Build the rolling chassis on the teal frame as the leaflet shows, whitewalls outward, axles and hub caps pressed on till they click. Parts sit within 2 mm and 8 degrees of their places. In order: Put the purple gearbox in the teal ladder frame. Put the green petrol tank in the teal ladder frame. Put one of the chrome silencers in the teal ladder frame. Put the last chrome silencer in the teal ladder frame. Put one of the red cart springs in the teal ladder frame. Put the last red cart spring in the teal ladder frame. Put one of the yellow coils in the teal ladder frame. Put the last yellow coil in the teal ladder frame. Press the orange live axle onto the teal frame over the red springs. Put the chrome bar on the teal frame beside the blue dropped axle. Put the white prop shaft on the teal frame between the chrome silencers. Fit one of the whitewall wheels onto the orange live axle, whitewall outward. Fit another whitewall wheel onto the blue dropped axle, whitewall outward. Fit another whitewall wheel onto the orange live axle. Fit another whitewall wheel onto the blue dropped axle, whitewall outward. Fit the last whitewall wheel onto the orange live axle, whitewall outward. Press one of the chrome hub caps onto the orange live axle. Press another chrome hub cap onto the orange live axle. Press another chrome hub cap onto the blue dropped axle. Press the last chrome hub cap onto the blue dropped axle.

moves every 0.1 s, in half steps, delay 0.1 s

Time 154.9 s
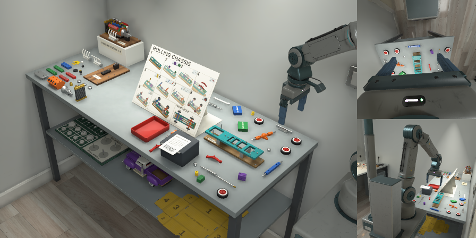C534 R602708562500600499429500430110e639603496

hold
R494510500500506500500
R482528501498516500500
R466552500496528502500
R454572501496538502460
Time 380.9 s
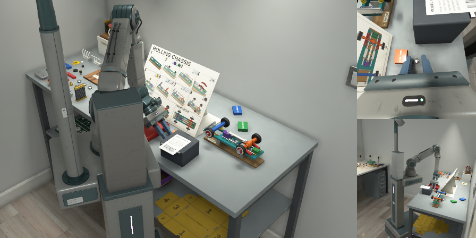C534 R493779624557570457439500420026e453649643

hold
hold
hold
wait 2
R500478500
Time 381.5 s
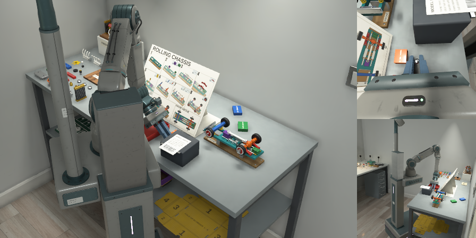C534 R493778624557570457439500420014e452649643

R502458500504502500500
R510450505522510503500
R522454509542518504500
R531460514556528509500
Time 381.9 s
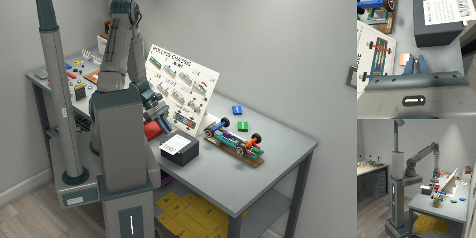C534 R496768626551579467432514428014e454636634

R533466514561534514500
R537470510561540520500
R540472506561542522500
R542474498559544525500
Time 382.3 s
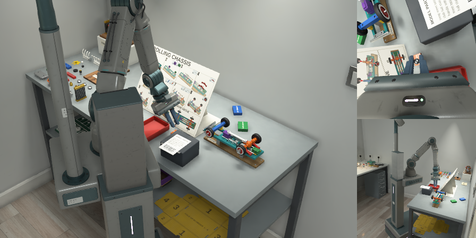C534 R503763627535593490415528456014e459623620

R543476492555544527500e537474450
R543480484552546531500e559480445
R537484476550546537500e577488442
R534490470550544539500e585500447
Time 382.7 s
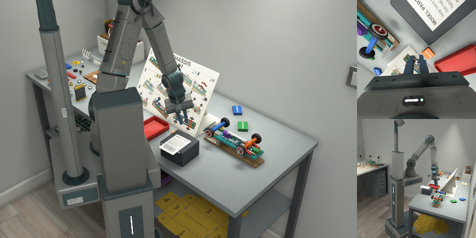C534 R512759624515597519401515497014e471619608

R530496466548544539500
R526500461548544539500
R524502457548542541500
R527504455548544539500
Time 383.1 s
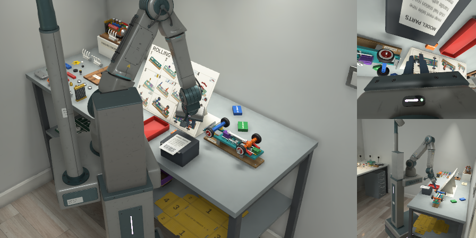C534 R517758616498587549406482528014e491624599

R529504456546548537500
R534504462541552524500
R538506470533556512500
R537508480526552501500
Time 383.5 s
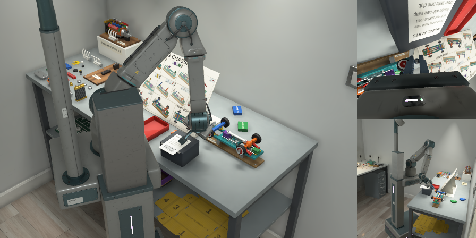C534 R525760608507569572427454551014e509634589

R531512488518542497500
R522520495510526499500
R514526503506512500500
R506520504
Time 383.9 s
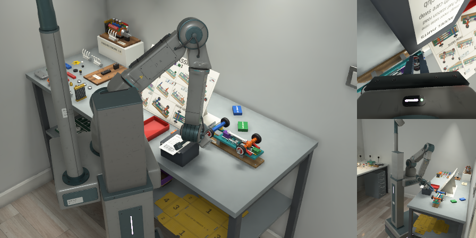C534 R529764607523562575439449560014e516642586

R502508502500500498500
hold
hold
hold
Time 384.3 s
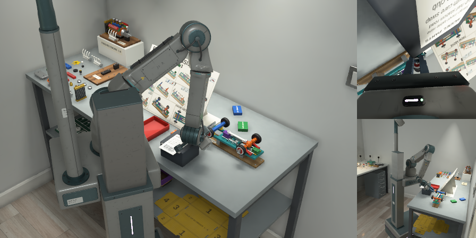C534 R530765607523562575438450560014e517643587

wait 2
R502500502
R504500504
R506500506
R506500508
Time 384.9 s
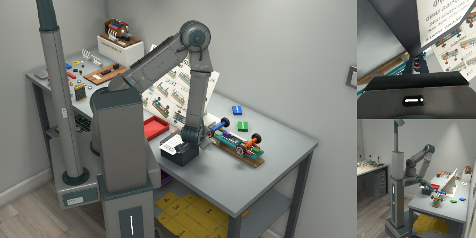C534 R530765608523562575438450560014e517643587

R508500508
R508500506
R506500504
R506500506
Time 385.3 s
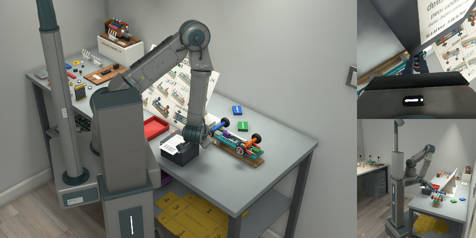C534 R532765609523562575438450560014e517643588

hold
hold
hold
hold
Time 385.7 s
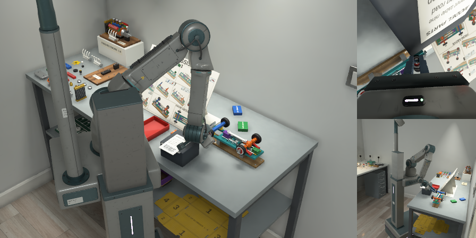C534 R532765610523562575438450560014e517643588

hold
R502502502
R506502506
R507504510
R511504515
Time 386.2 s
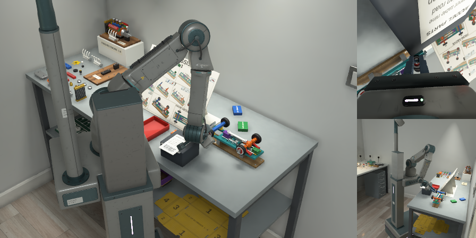C534 R532765610523562575438450560014e517643588

R513506519
R517506521
hold
hold
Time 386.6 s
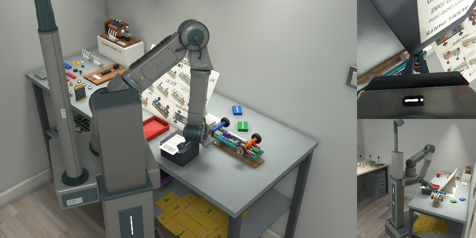C534 R532765610523562575438450561014e516642589

hold
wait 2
R511504515
R508502508
R502500502
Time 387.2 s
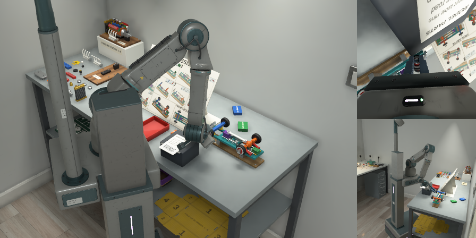C534 R532765610523562575438450561014e516642588

R498498498
hold
hold
hold
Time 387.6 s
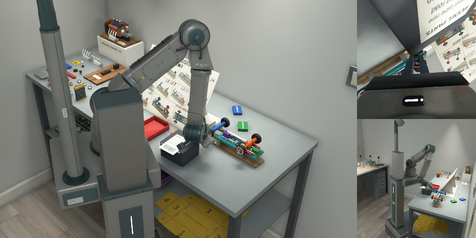C534 R532765610523562575438450561014e516642588

R498498498
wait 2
R498498500500500500513
hold
R500498500
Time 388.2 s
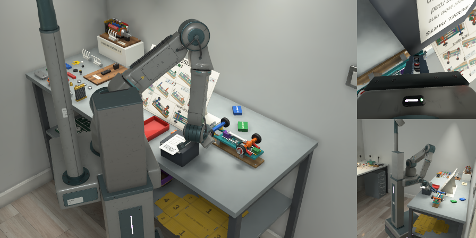C534 R532765610523562575438450561027e516642588

hold
hold
hold
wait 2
R495490486
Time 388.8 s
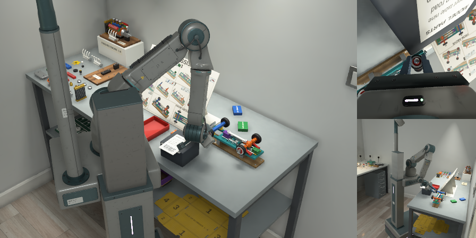C534 R532765610523562575438450561027e516642588

R492476471498500500500
R504458466488498501500
R520450473474496503540
R537446484460492506540
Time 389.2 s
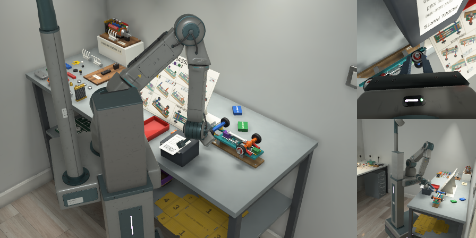C534 R534757604522569569438455564035e508632586

R547444491450490507534
R556442493446490507500
R558440493445490509500
R558440493447488509500e443486553
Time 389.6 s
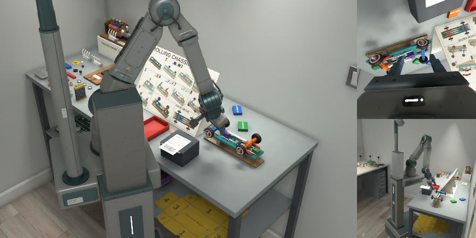C534 R544745602513590541434477572069e488618590

R554442493449488509500
R546452495455490509500
R537460492463494510500
R526472494473496508500
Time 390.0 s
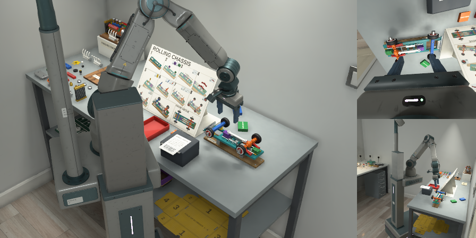C534 R555734601506599511430496571069e482621603

R516480497482496505500
hold
R502498498
hold
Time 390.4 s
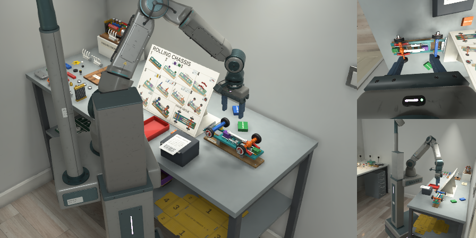C534 R557731601504600503428501570069e482623607

hold
R498500502
hold
hold
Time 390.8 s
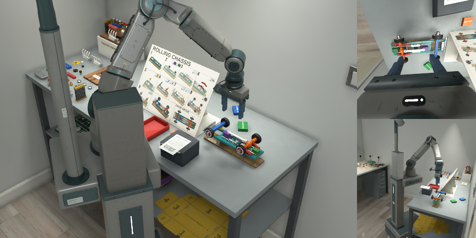C534 R557731601503600503428501570069e482623607

hold
hold
hold
hold
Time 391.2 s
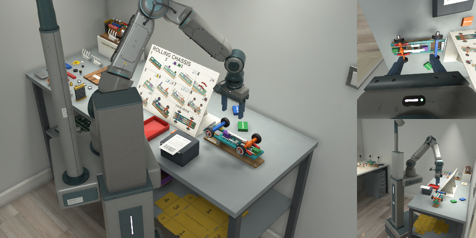C534 R557731601503600503428501570069e482623607

hold
hold
hold
hold
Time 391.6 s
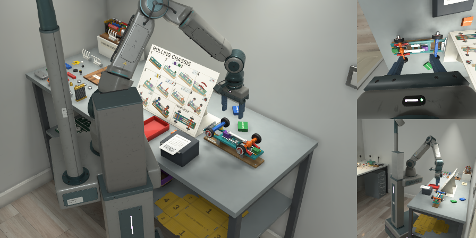C534 R557731601503600503428501570069e482623607

done
